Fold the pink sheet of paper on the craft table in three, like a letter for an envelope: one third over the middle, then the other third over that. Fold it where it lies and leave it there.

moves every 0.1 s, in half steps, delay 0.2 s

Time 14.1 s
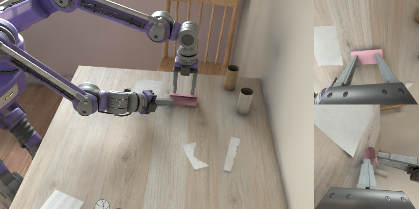C541 R520705486577541548535409522000e392619450 L529699492500600500599500486055e431611511

L501512501
L500524503500498500500
L502530504
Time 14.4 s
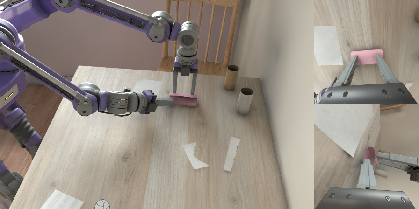C541 R520705486577541548535409522000e392619450 L529699492500600500599500486055e431611511

L501528501
L500522494
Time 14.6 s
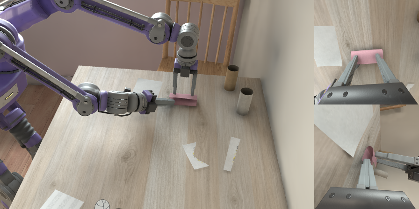C541 R520705486577541548535409522000e392619450 L529700492500600500599500486055e431611511

R500506500 L499514486
R497498497 L501508487
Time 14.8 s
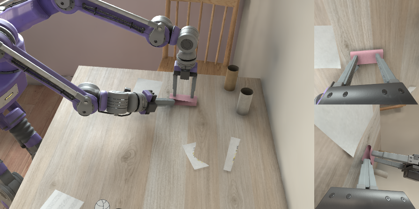C541 R520705486577541548535409522000e392619450 L529704492500600500599500487055e432613511

R490490493 L501506493
R476486482 L500506497
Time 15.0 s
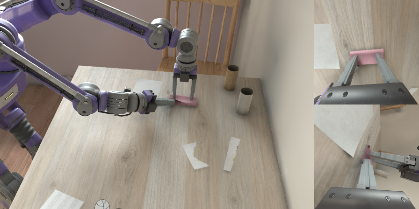C541 R520705486577541548535409522000e392619450 L529705492500600500599500487055e432613511

R466484469 L499506499
R469478456 L499508499
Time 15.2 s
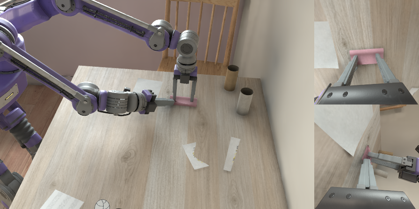C541 R519705485577542548535409522000e392617450 L529706490500600500599500487055e432614510

R477474450 L500510500
R488484465 L500508500
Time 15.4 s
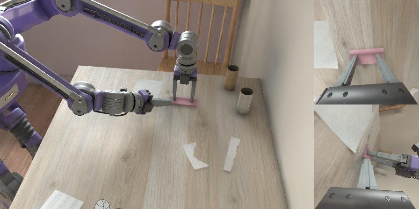C541 R515703482577542548536409522000e390614448 L529707490500600500599500487055e432614510

hold
hold
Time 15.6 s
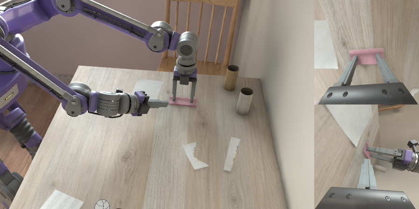C541 R513700477577542548536409522000e388610446 L529707490500600500599500487055e432614510

hold
R501500501
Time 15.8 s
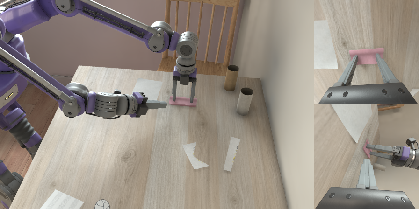C541 R512699475577542548536409522000e387609445 L529707490500600500599500487055e432614510

hold
hold
hold
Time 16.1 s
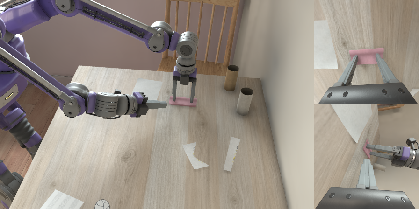C541 R512699475577542548536409522000e388609445 L529707490500600500599500487055e432614510

hold
R502484467500500500530 L500496500
R503466433500500500540 L500482500
R507462415500500500540 L493456502
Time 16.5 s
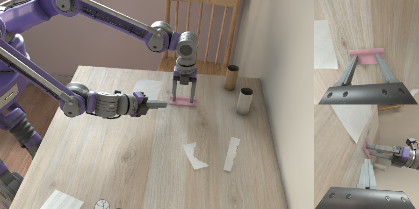C541 R512699475577542548536409522000e388609445 L529707490500600500599500487055e432614510

R511466416500500500540 L483434504500500500525
R510472429500500500540 L468426509
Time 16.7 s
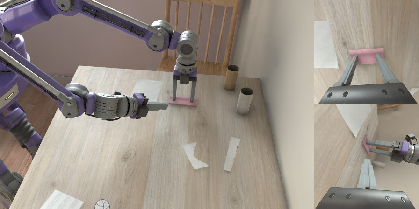C541 R513697471577542548536409522000e386607442 L529706490500600500599500487055e432613510

R508480446500500500540 L457428510
R505488470500500500538 L451440510
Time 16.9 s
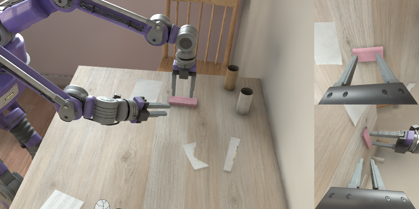C541 R513693462577542548536409522020e385606439 L528701490500600500599500487055e430609511

L457456510
L472478507
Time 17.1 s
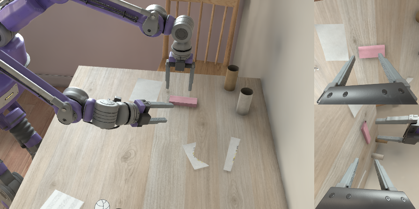C541 R514690455577542548536409522049e384606436 L524693491500600500599500487072e425601511

hold
hold
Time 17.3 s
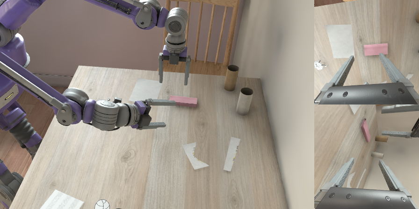C541 R515689452577542548536409522078e384606436 L519687492500600500599500487080e420595512

hold
hold
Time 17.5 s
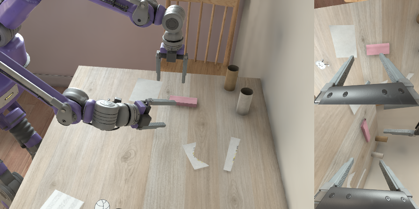C541 R515689452577542548536409522080e384606436 L517685493500600500599500487080e419594513

hold
R500502500 L500500500
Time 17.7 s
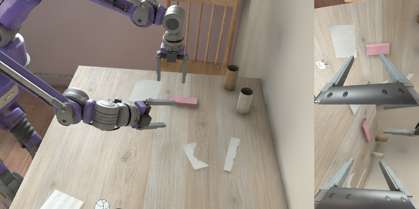C541 R515689452577542548536409522080e384606436 L517685493500600500599500487080e419594512

hold
hold
hold
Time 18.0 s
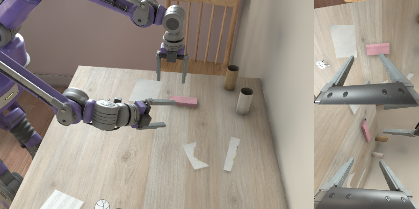C541 R515689452577542548536409522080e384606436 L517685493500600500599500487080e419594512

hold
hold
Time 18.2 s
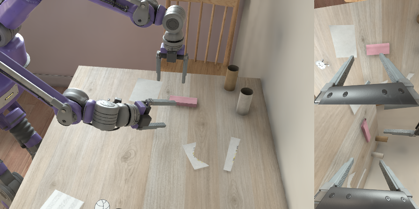C541 R515689452577542548536409522080e384606436 L517685493500600500599500487080e419594512

hold
hold
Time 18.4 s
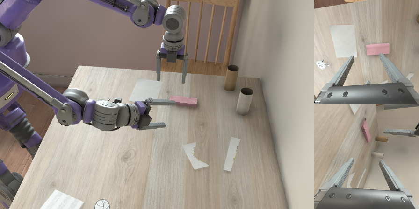C541 R515689452577542548536409522080e384606436 L517685493500600500599500487080e419594512

hold
hold
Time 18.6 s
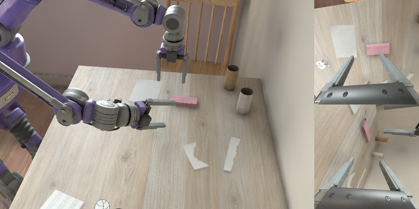C541 R515689452577542548536409522080e384606436 L517685493500600500599500487080e419594512

hold
hold
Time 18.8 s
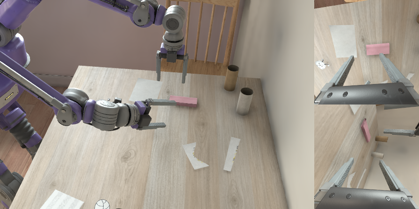C541 R515689452577542548536409522080e384606436 L517685493500600500599500487080e419594512

done
